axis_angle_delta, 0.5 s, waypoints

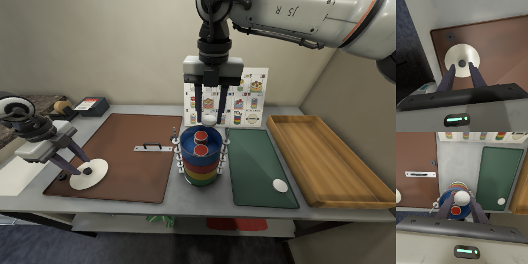R 468 -35 244, 0 0 -100, -15 -99 0, 49. L 409 434 68, 0 -1 -100, 100 -5 0, 42. Base. Head 0 45. Camera 151 0 502, 71 0 -71, 0 -100 0

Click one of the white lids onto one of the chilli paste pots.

right position: -1.4 2.4 -2.5; rotation: 0.08 -0.01 1.00 5.0; gripper: 4.1
left position: 0.0 -0.1 0.1
base: 0.0 0.0 0.0
